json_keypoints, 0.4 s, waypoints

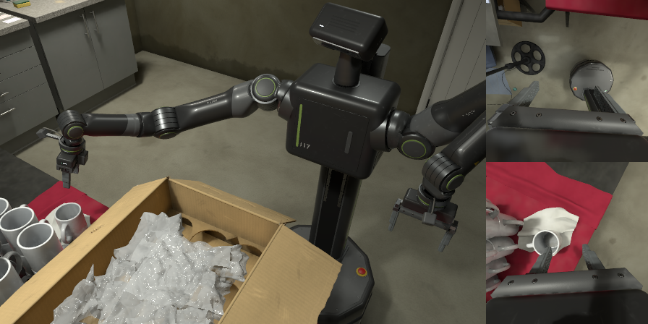R 589 -664 186, 15 -25 -96, -86 -50 -1, 60. L 310 318 249, 0 0 -100, 0 -100 0, 110. Camera 1073 294 1005, -65 -42 -63, -54 84 0
{"right": {"points": [570.3, -634.6, 301.0, 623.2, -643.9, 186.5, 553.9, -684.2, 185.8]}, "left": {"points": [310.3, 318.4, 368.6, 310.0, 253.5, 248.6, 310.3, 383.5, 248.7]}}

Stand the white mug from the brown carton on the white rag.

{"right": {"points": [557.4, -635.6, 316.3, 610.0, -644.4, 201.6, 540.7, -684.7, 200.9]}, "left": {"points": [310.6, 318.7, 368.4, 310.4, 253.6, 248.4, 310.7, 383.6, 248.4]}}
